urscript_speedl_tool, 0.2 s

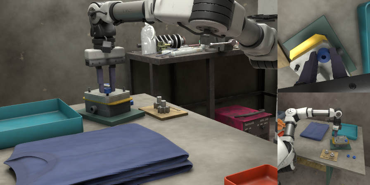R -109 220 1072, -1 100 0, -91 0 -41, 24. Base. Camera 328, -1 22 98, 100 6 0

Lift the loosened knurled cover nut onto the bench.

speedl(in_tool([0.000, 0.000, -0.058, 0.00, 0.00, 0.00]), a=5)
rq_move(255)
set_base([0.000, 0.000, 0.00])
